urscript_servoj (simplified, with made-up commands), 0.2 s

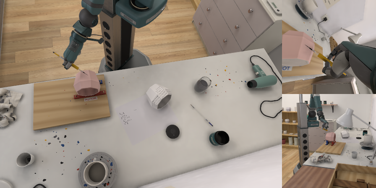R joints 91 20 128 -20 -25, 49 -531 193, -26 -29 -92, 32 -93 20, 3, tips 18 31 106, 19 55 108, 6 42 69. Torso joints 609. Base. Camera 515 -713 891, -15 37 -91, 78 61 12
servoj([1.5902, 0.3480, 2.2380, -0.3527, -0.4414])
rq_move(247)
set_thumb([0.018, 0.031, 0.106])
set_index([0.019, 0.055, 0.108])
set_middle([0.006, 0.042, 0.069])
set_torso([0.609])
set_base([0.000, 0.000, 0.0000])

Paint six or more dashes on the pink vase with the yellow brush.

servoj([1.5947, 0.3723, 2.2337, -0.3727, -0.4388])
rq_move(251)
set_thumb([0.018, 0.032, 0.106])
set_index([0.019, 0.053, 0.106])
set_base([0.000, 0.000, -0.0001])
